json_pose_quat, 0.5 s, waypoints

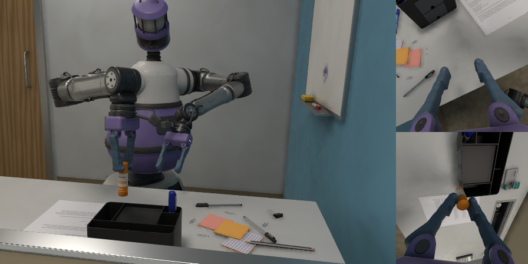R 651 -439 943, 14 -9 -99, 49 -86 14, 21. L 501 -207 853, 35 -57 -74, -86 -51 -1, 52. Camera 1407 -783 1218, -77 59 -22, 60 80 3
{"right": {"position": [0.651, -0.439, 0.943], "rotation": [0.060, 0.962, 0.259, 0.055], "gripper": 0.021}, "left": {"position": [0.501, -0.207, 0.853], "rotation": [0.175, 0.811, -0.462, 0.314], "gripper": 0.052}}

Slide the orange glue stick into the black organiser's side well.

{"right": {"position": [0.680, -0.484, 0.942], "rotation": [0.053, 0.916, 0.393, 0.064], "gripper": 0.001}, "left": {"rotation": [0.174, 0.811, -0.462, 0.314]}}
